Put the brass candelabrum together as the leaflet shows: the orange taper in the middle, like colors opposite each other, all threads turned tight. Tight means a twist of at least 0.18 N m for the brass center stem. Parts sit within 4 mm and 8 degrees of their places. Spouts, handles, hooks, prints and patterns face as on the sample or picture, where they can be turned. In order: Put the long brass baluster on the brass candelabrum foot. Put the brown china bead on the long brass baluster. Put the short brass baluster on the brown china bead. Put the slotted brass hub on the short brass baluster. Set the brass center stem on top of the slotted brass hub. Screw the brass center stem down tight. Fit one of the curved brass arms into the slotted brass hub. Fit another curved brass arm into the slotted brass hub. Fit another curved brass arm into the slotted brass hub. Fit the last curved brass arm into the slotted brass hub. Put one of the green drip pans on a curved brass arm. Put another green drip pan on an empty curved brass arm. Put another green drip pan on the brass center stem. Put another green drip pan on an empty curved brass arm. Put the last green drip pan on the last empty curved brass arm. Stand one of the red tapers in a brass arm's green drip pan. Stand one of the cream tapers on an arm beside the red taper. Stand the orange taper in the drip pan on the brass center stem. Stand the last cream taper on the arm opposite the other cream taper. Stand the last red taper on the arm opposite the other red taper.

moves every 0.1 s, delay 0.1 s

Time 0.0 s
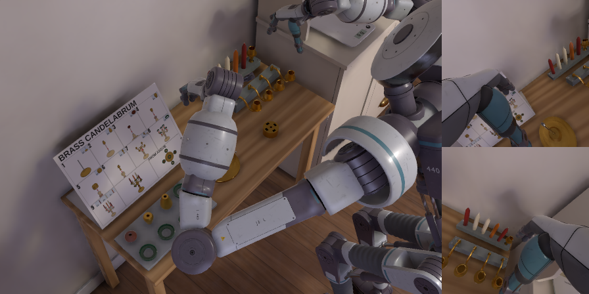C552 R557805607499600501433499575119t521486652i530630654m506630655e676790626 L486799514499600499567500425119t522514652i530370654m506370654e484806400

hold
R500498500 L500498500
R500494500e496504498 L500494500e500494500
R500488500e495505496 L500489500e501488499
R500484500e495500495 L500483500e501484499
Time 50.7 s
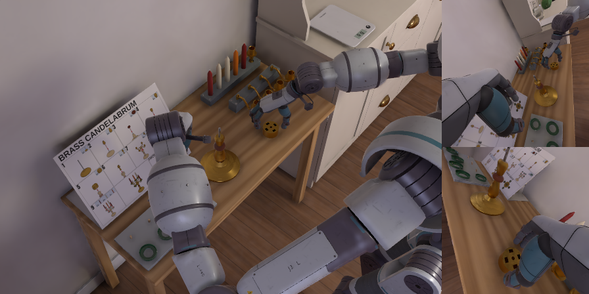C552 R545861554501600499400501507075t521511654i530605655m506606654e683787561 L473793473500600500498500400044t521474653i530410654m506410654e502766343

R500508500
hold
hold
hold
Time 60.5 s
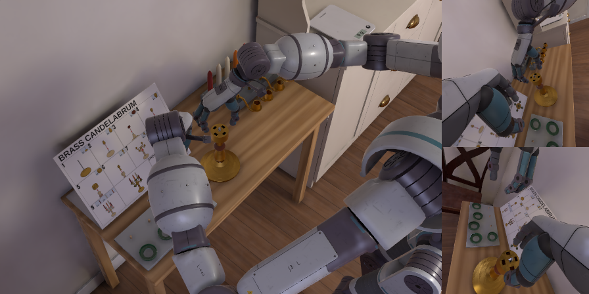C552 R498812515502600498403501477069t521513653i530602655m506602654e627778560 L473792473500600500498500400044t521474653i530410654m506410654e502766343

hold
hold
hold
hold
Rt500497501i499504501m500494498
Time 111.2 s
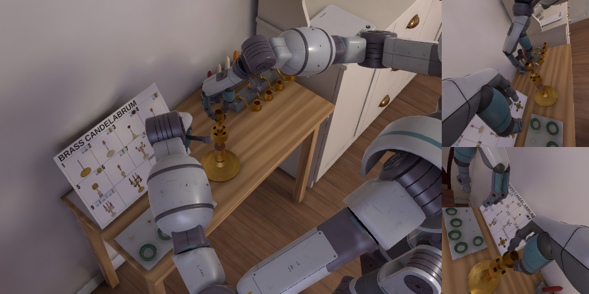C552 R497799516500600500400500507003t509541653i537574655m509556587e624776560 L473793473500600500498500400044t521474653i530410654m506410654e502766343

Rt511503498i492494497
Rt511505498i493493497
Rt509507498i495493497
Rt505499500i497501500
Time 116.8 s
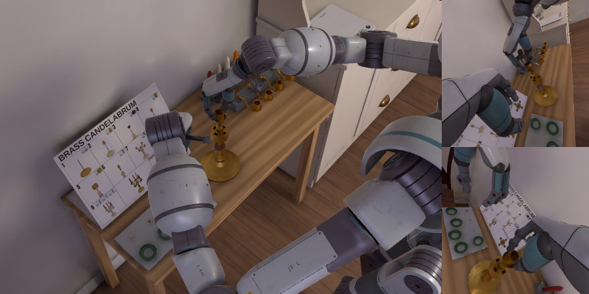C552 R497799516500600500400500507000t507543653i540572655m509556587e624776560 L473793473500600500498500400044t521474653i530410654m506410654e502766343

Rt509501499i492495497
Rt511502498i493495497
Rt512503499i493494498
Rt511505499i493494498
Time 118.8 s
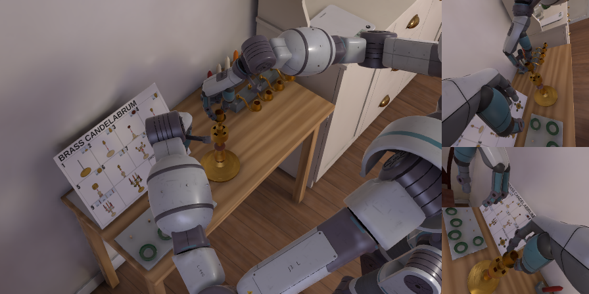C552 R497799516500600500400500507000t507544653i540572655m509556587e624776560 L473793473500600500498500400044t521474653i530410654m506410654e502766343

Rt511502499i492495497
Rt511502498i491495497
Rt511504499i492494498
Rt511505499i494493498
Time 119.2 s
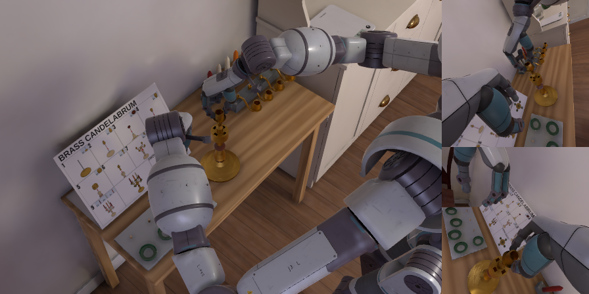C552 R497799516500600500400500507008t514538653i531576655m509556587e624776560 L473793473500600500498500400044t521474653i530410654m506410654e502766343

hold
Rt504497500i498502500
Rt502495500i499505500
Rt500495500i500505500
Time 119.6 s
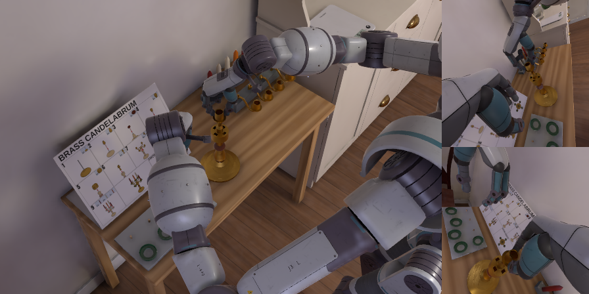C552 R498799516500600500400500507012t521535654i524578655m509556587e624776560 L473793473500600500498500400044t521474653i530410654m506410654e502766343

Rt494498500i506502500
Rt487503500i513497500
Rt483508500i516492500
Rt486510500i512491500
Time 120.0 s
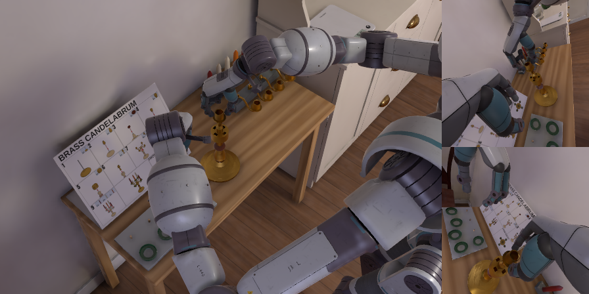C552 R497799516500600500400500507017t516531654i531581655m509556587e624776560 L473793473500600500498500400044t521474653i530410654m506410654e502766343

Rt495509499i505491499
Rt503509499i498491498
Rt508509499i494490497
Rt508505500i494492498
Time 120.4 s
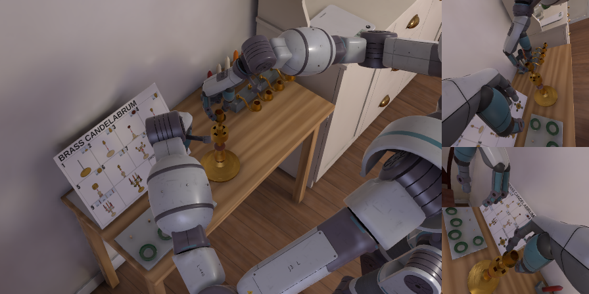C552 R497799516500600500400500507001t505542653i542572655m509556587e624776560 L473793473500600500498500400044t521474653i530410654m506410654e502766343

Rt507502500i495494498
Rt507501500i494494498
Rt508501499i493495497
Rt509501499i492495497
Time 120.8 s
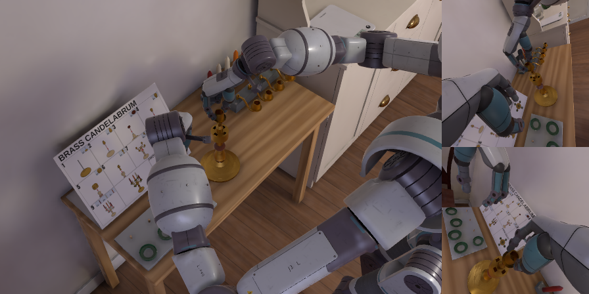C552 R497799516500600500400500507001t508543653i540572655m509556587e624776560 L473793473500600500498500400044t521474653i530410654m506410654e502766343

Rt511502499i492495497
Rt511503499i492494498
R501500500t511505499i493493498
Rt509506498
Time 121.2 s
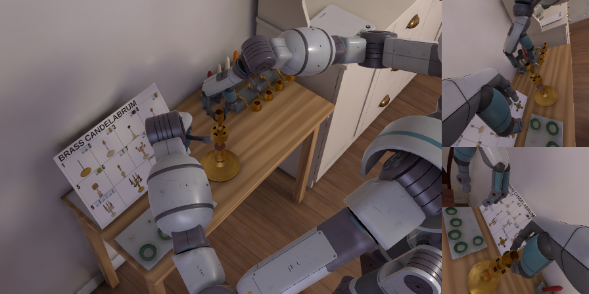C552 R497799516500600500400500507009t515537653i529577655m509556587e624776560 L473793473500600500498500400044t521474653i530410654m506410654e502766343

Rt505498500i497501500
Rt503496500i499504500
Rt502495500i500505500
Rt497497500i504503500
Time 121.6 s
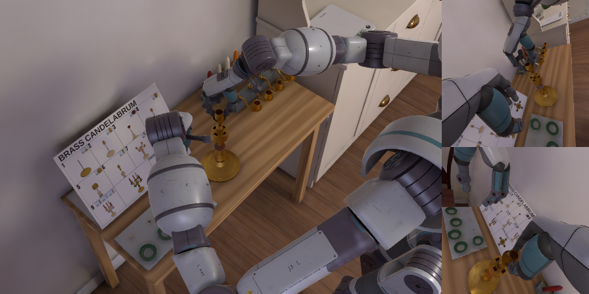C552 R498799516500600500400500507014t521533653i524579655m509556587e624776560 L473793473500600500498500400044t521474653i530410654m506410654e502766343

Rt489500500i510499500
Rt483506500i515494500
Rt484509500i515491500
Rt491510500i508491499
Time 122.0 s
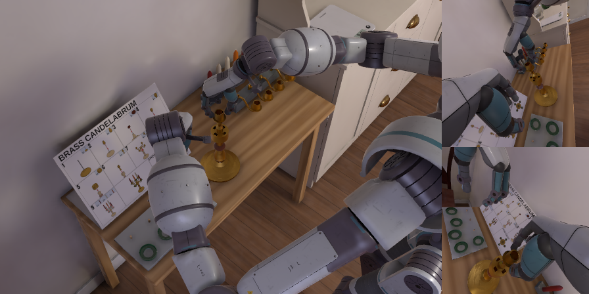C552 R498799516500600500400500507016t512532654i534580655m509556587e624776560 L473793473500600500498500400044t521474653i530410654m506410654e502766343

Rt500510499i500491498
Rt507510499i495491498
R500500500t508508499i494491498
Rt507502500i495493498
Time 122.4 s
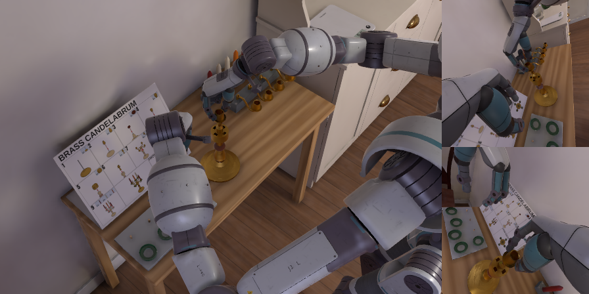C552 R497799516500600500400500507000t506544653i541572655m509556587e624776560 L473793473500600500498500400044t521474653i530410654m506410654e502766343

Rt507501500i494494498
Rt508501500i493495497
Rt510501499i493495497
Rt511502499i493495497
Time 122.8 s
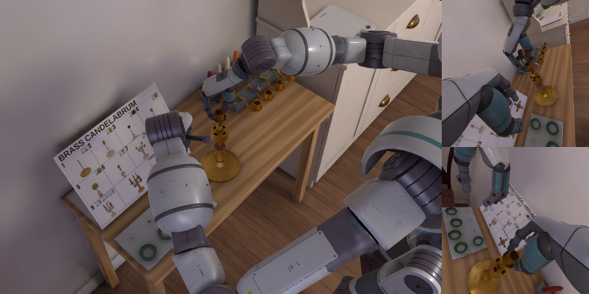C552 R497799516500600500400500507002t508542653i537573655m509556587e624776560 L473793473500600500498500400044t521474653i530410654m506410654e502766343

Rt512503499i493494498
Rt511504499i492494498
Rt511505498i494493497
Ri496493497
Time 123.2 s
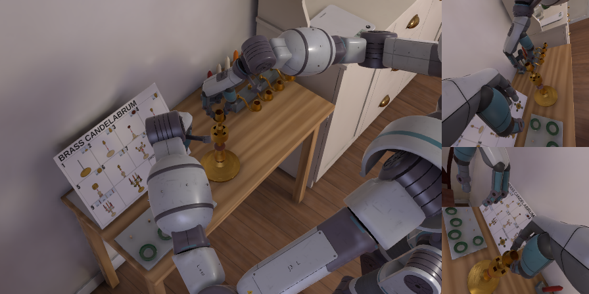C552 R497799516500600500400500507009t516537653i529577655m509556587e624776560 L473793473500600500498500400044t521474653i530410654m506410654e502766343

Rt505496500i498503500
Rt504494500i499506500
Rt501495500i502505500
Rt493498500i508502500
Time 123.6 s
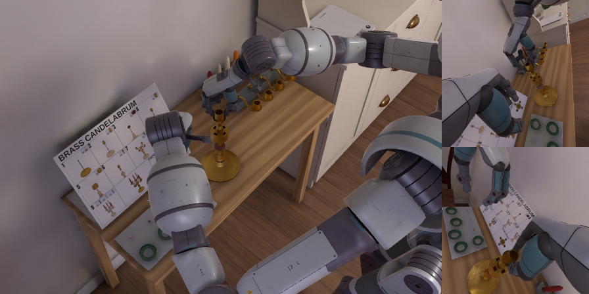C552 R497799516500600500400500507013t520534653i524578654m509556587e624776560 L473793473500600500498500400044t521474653i530410654m506410654e502766343

Rt486504500i514496500
Rt483509500i515492500
Rt488510500i510491500
Rt496509500i503491499
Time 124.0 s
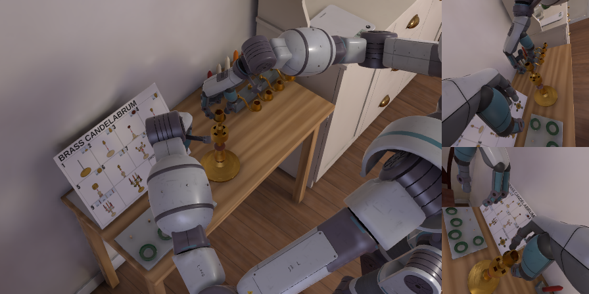C552 R497799516500600500400500507015t511532653i535580655m509556587e624776560 L473793473500600500498500400044t521474653i530410654m506410654e502766343

R500500500t504509500i497491499
Rt508509500i494490498
Rt507505500i494492498
Rt507503500i495494498
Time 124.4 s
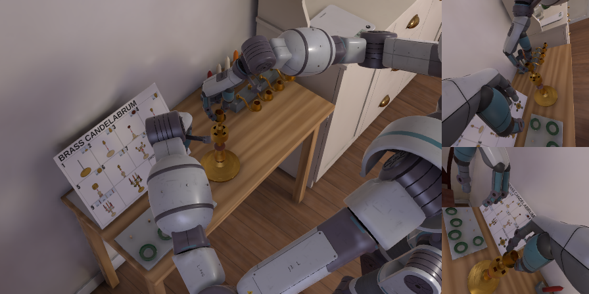C552 R497799516500600500400500507000t506543653i541572655m509556587e624776560 L473793473500600500498500400044t521474653i530410654m506410654e502766343

Rt508502499i494494497
Rt509501499i493495497
Rt511501499i492495497
Rt512501499i492495497
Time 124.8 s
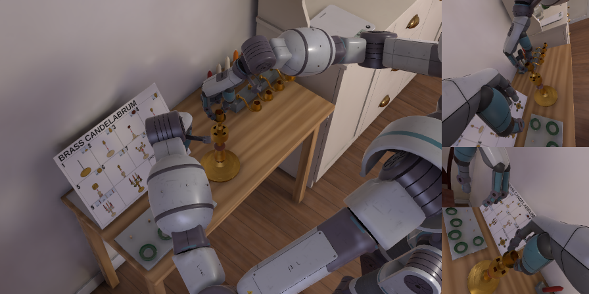C552 R497799516500600500400500507002t508543653i537574655m509556587e624776560 L473793473500600500498500400044t521474653i530410654m506410654e502766343

Rt513502499i492495497
Rt513503499i493494498
Rt512504499
Rt507503500i498495499
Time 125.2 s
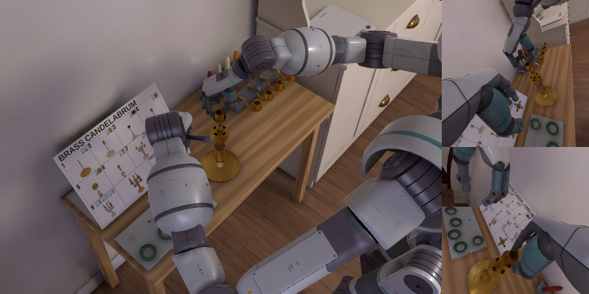C552 R497800517500600500400500507007t515539652i526576654m509556587e624776560 L473793473500600500498500400044t521474653i530410654m506410654e502766343

Rt505497501i500502500
Rt504491501i500507500
Ri500507500
Rt503495500
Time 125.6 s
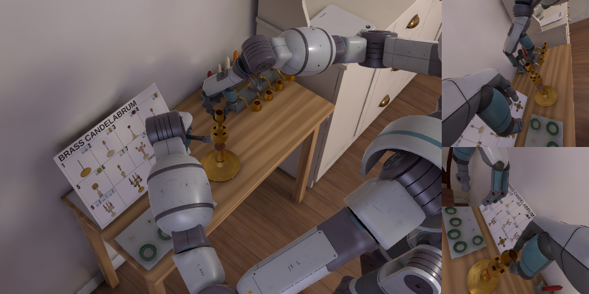C552 R497799517501600500400501507012t519535653i524578654m509556587e625776560 L473793473500600500498500400044t521474653i530410654m506410654e502766343

hold
hold
hold
Rt500501500i500501500m500500502
Rt499501500i498502501m500499506
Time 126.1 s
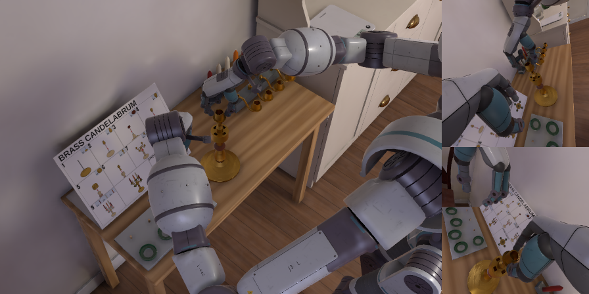C552 R497799516501600500400501507019t522530653i524582654m509556587e624776560 L473793473500600500498500400044t521474653i530410654m506410654e502766343

hold
Ri499502500
Rt500495502i500508502m499501504
Rt500484503i501520503m498507530
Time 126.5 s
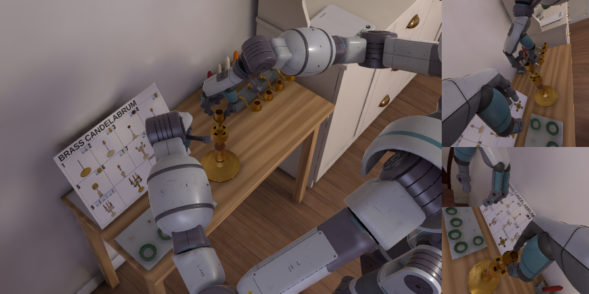C552 R497799516500600500400500507019t521531653i523585655m509555592e624776560 L473793473500600500498500400044t521474653i530410654m506410654e502766343

Rt500469502i504534501m496536555
Rt501466498i505529498m496564554
Rt501475497i506524496m498560531
Rt500484496i504512497m502535508
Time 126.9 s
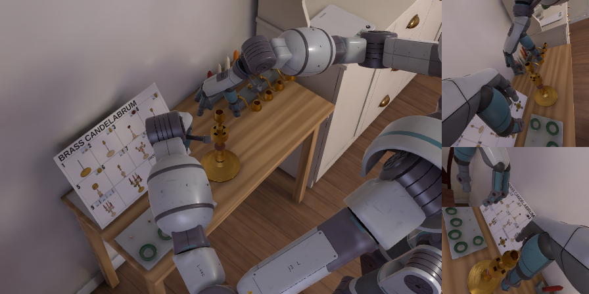C552 R497799516501600500400501507092t522497655i527619656m504601652e624776560 L473793473500600500498500400044t521474653i530410654m506410654e502766343

Rm502518500
Rm501511500
hold
R500500500500499500500t500502501i500498501m500497500
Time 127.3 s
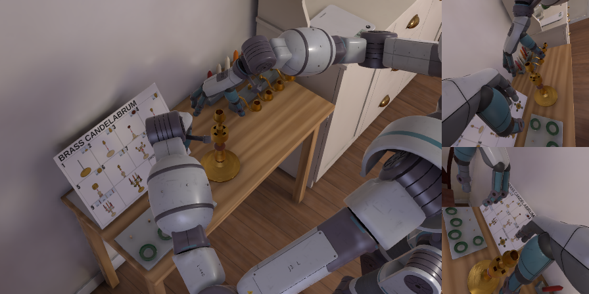C552 R497799516500600500400500507119t521486652i530629654m506629655e624776560 L473793473500600500498500400044t521474653i530410654m506410654e502766343

R500500500500497500500t500505501i500494501m500491499
R500500500500494500500t500509502i500491501m500489500
R500500500500492501500t500511501i500490500m500490500
R500500499500491501500t500511501i500490500m500490500
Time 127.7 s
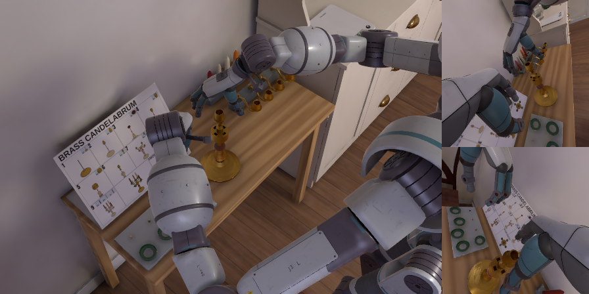C552 R497799516500600500400500501108t521492653i530621655m506620655e625776560 L473793473500600500498500400044t521474653i530410654m506410654e502766343

R501500499500490500500t500508500i500490500m500490500
R500500499500488500500i500490500m500489500
R500500500500487500500t500502498i500490500m500489500
R501501500499487500500t500505499i500490500m500489500
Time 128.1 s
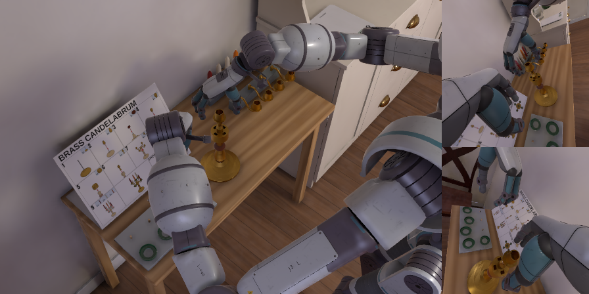C552 R497799516500600501401500484085t521502654i529608655m506607655e625774562 L473792473500600500498500400044t521474653i530410654m506410654e502766343

R501500500499487500500t500508500i500489500m500489500
R500500500500488500500t500510500i500489500m500489500
R500499500500488500500t500511500i500489500m500489500
R500500499499487500500t500511500i500494500m500495500
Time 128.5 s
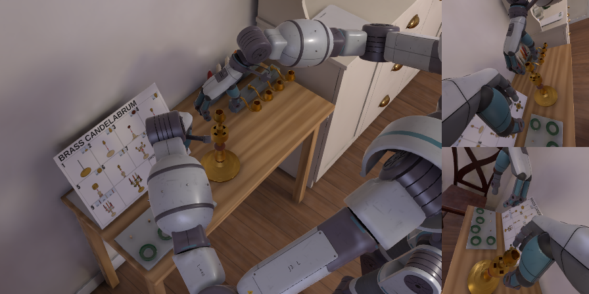C552 R498799516500600501406500465062t521512653i529594655m506593655e625772563 L473792473500600500498500400044t521474653i530410654m506410654e502766343

R500500499499487500500t500511500i500494500m500496500
R500500499500487500500t500511500
R500500500500487500500t500501500
R501500500500487500500t500504499i500496499m500498499
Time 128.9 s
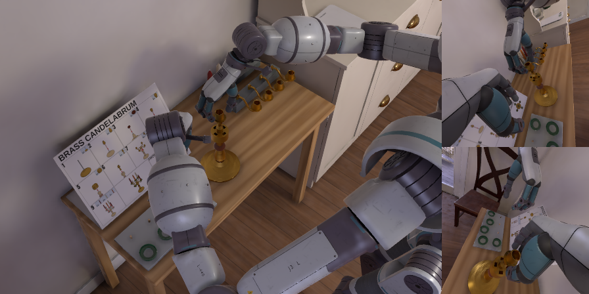C552 R498799515499600501415500447042t521525653i529587655m506587655e624770563 L473793473500600500498500400044t521474653i530410654m506410654e502766343

R501500499500487500500t500502500i501500500m499500500
R500500499499488500500t500501500
R499500499499490500500t500505500i500498500m500499500e494494500
R500500500500492500500t500503500i500501500m500501500
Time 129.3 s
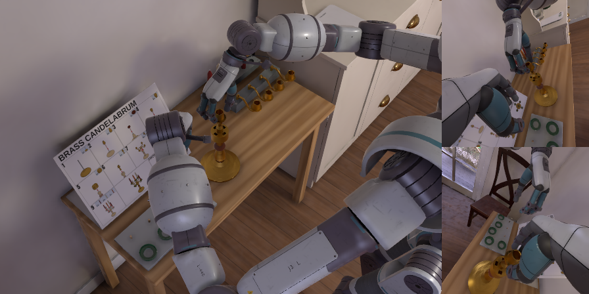C552 R498799515499600500427499432040t521526653i530586655m505587655e621769563 L473793473500600500498500400044t521474653i530410654m506410654e502766343

R500499500500493500500
R501501500500494499500m500501500
R500500500
R499500500500499500500
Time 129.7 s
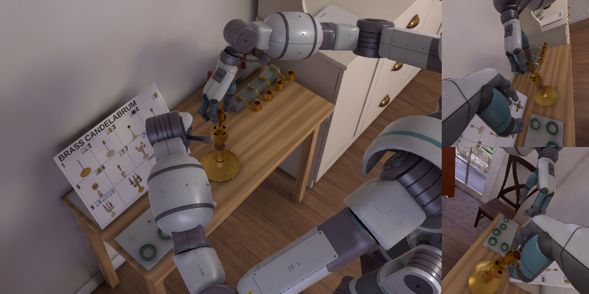C552 R498799515500600500434500425038t521529653i530587655m506587654e619767563 L473793473500600500498500400044t521474653i530410654m506410654e502766343

R500500500
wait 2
Ri500499500
Rt500504500i500496500m500496500
Rt500505500i500494500m500495500
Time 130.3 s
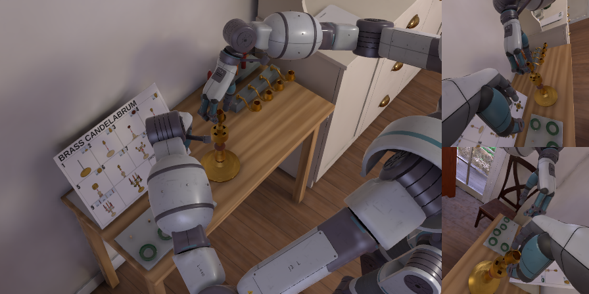C552 R498799515499600500434500425038t521529653i530587655m506587654e619767563 L473793473500600500498500400044t521474653i530410654m506410654e502766343

Rt500505500i500494500m500495500
Rt500504500i500494500m500495500
Rt500504500i500494500m500495500
Rt500504500i500499500m500495500
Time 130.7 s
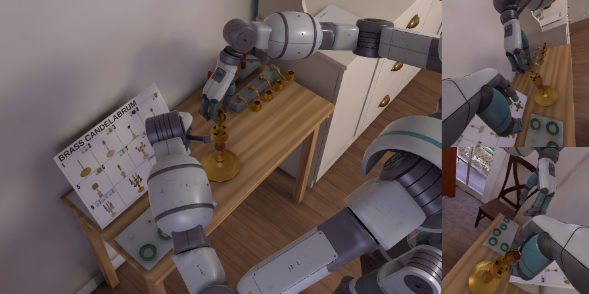C552 R498799515500600500434500425027t522534653i530581655m506582654e619767563 L473793473500600500498500400044t521474653i530410654m506410654e502766343

Rt500499500m500495500
Rm500495500
Rm500495500
Rt500502500i500497500m500499500
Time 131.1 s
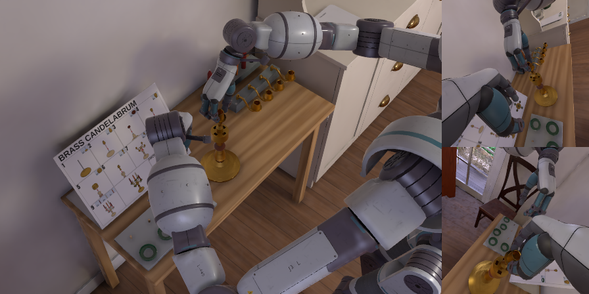C552 R498799515500600500434500425023t522535654i530580655m506576655e619767563 L473793473500600500498500400044t521474653i530410654m506410654e502766343

Rt501511498i500492498m500498499
Rt501516496i499489497m500496498
Rt501517495i499489496m500495497
Rt501517495i499488496
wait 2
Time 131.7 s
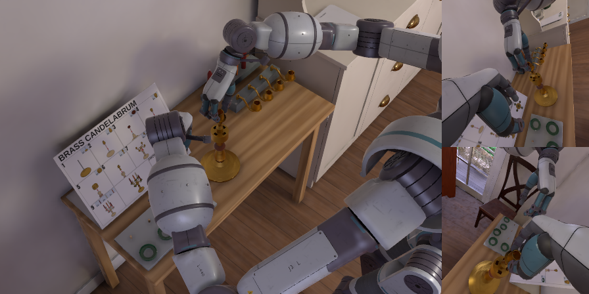C552 R498799515500600500434500425019t521537653i530579655m505574654e619767563 L473793473500600500498500400044t521474653i530410654m506410654e502766343

R500500500500501500500
R500502500500504500500
R500504500500507500500
R500506500500509500500t502517495i500487496m501495498
R500506500500510500500t503520494i500486496m501494498
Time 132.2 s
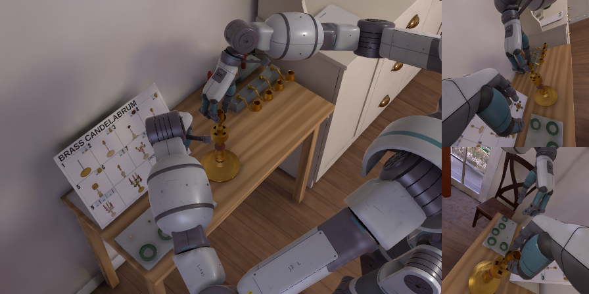C552 R498800515499600500430499429019t521537653i530578655m505574654e620768563 L473792473500600500498500400044t521474653i530410654m506410654e502766343

R499506500500510500500t504522493i500485495m501493497
R500506500500509499500t504523493i499485495
R500506501500509499500
R500505501501509500500t506523493m500492497
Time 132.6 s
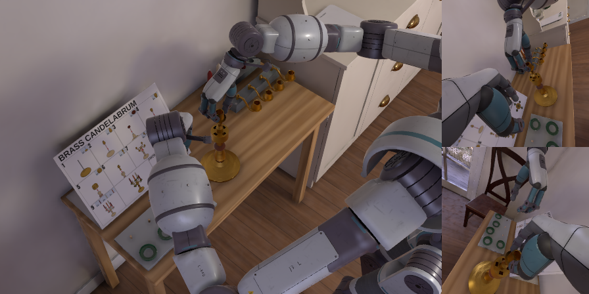C552 R498800514499600500420499439018t519537653i531577654m506574654e623769563 L473793473500600500498500400044t521474653i530410654m506410654e502766343

R500505501501510500500
R499505501500509500500
R499505501500507500500
R499505501500505499500t508523493
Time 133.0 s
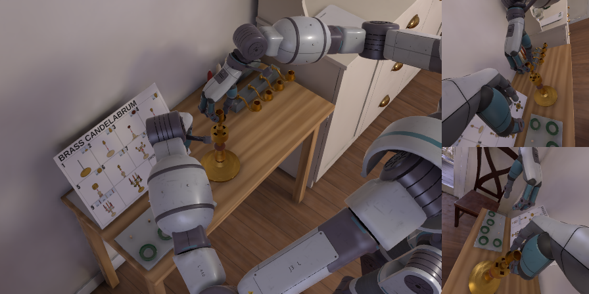C552 R498800514499600500414499449018t518537652i531577654m505574654e624770564 L473793472500600500498500400044t521474653i530410654m506410654e502766343

R499505501500504499500
R500506501500503500500
R500506501500503500500
R500505501500504500500t509524493
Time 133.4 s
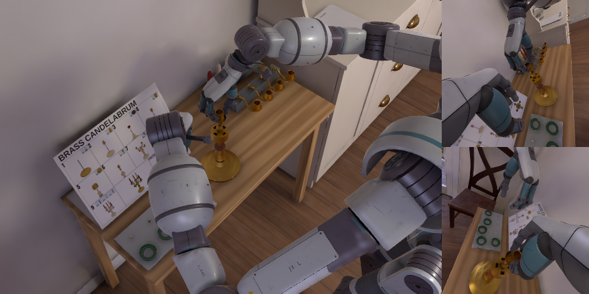C552 R498800514499600500410499455018t518537652i531577654m505574654e625771563 L473792473500600500498500400044t521474653i530410654m506410654e502766343

R499505501500504499500
R499506501500503499500
R500506501501503500500
R500505501500504500500
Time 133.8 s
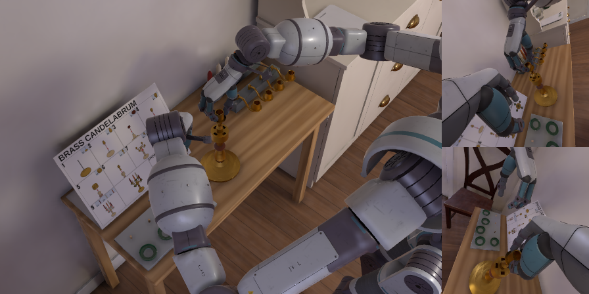C552 R498800514500600500409499459018t519537653i531577654m505574654e625771563 L473792473500600500498500400044t521474653i530410654m506410654e502766343

R500506501500504500500t510524492
R500506501500504499500
R500506501500504499500
R499506501500504500500
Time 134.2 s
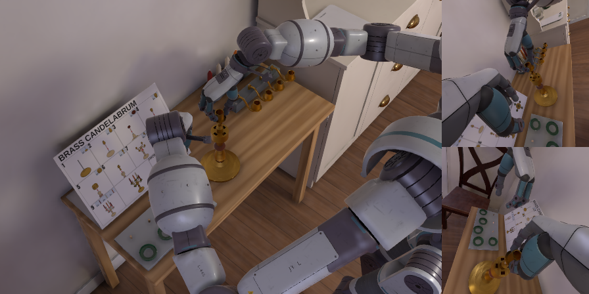C552 R498800514499600500407499463018t519538652i531577654m505574654e626772563 L473792473500600500498500400044t521474653i530410654m506410654e502766343

R500506501500503500500
R500505501500503499500
R499505501501504499500
R499506500501504500500
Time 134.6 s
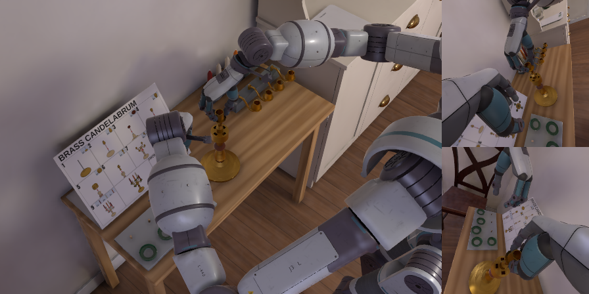C552 R498800515499600499405499468018t520538652i531577654m505574654e626772563 L473792473500600500498500400044t521474653i530410654m506410654e502766343

R500506500500504500500
R500505501500504499500t510524493i498485495m501494498
R499505501500504499500
R499506501500504499500
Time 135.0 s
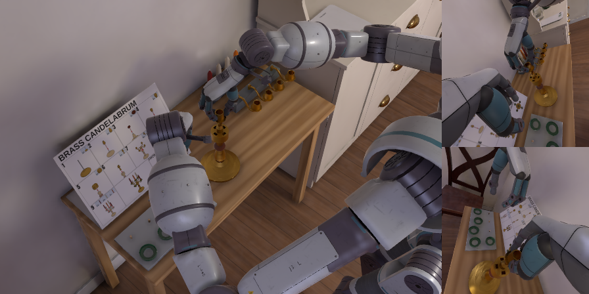C552 R498800515499600500404499473018t520538652i531577654m505574654e626773563 L473792473500600500498500400044t521474653i530410654m506410654e502766343

R500506501500504499500
R500506501501504500500
R500506501501507500500
R500506501500508499500
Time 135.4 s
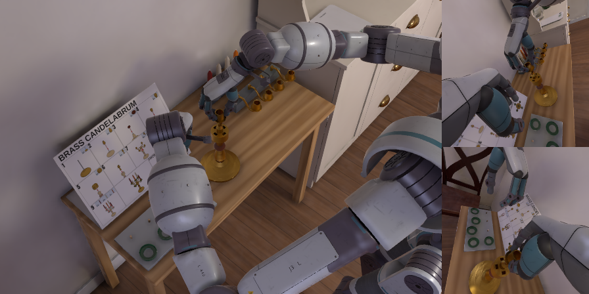C552 R498800515499600500403499477018t520537653i530577654m505574654e626773562 L473792473500600500498500400044t521474653i530410654m506410654e502766343

R500506501500507499500t511524492
R500506501500505499500
R500506501500504499500
R499501501500499500500
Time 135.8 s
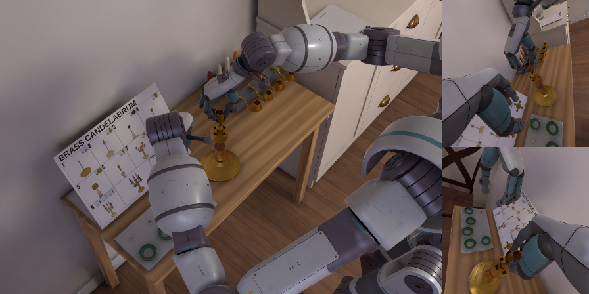C552 R498800515499600500401499486018t521537653i530577654m505574654e626774562 L473792473500600500498500400044t521474653i530410654m506410654e502766343

hold
hold
R500501500
hold
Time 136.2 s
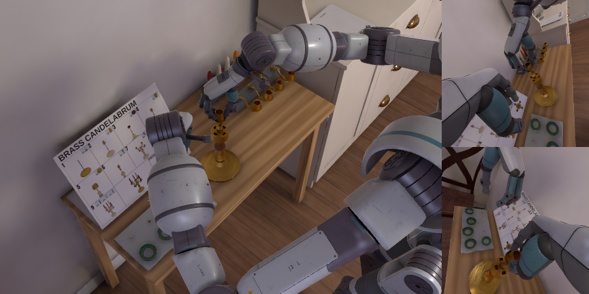C552 R498800515499600500401499484018t522537653i530577654m506573654e626774562 L473792473500600500498500400044t521474653i530410654m506410654e502766343

Rt505514497i499491498m500497499
Rt500501500i500499500m500499500
Rt500499500i500501500m500501500
hold
Rt501500500i500501500m500501500
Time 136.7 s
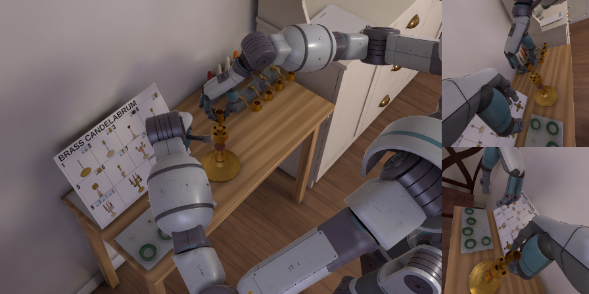C552 R498800515499600500401499485021t521535653i531578655m505574655e626774562 L473792473500600500498500400044t521474653i530410654m506410654e502766343

Rt501500500i500501500m500501500
R500501500t501496500i500504500m500505500
Rt501492500i499509500m500514500
Rt500491500i499510500
Rt500496500i500505500
